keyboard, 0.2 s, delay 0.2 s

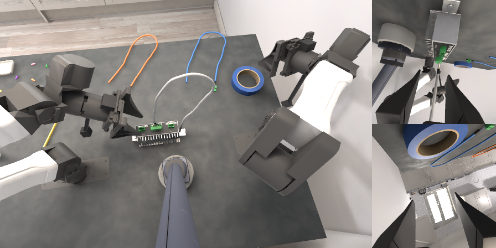R 264 499 428, -44 38 82, -90 -12 -43, 75. L -132 507 215, 84 55 -1, 1 0 100, 50. Camera 621, 0 92 40, 100 0 0

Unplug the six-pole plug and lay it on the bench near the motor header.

L> d1 f1 w1 i1
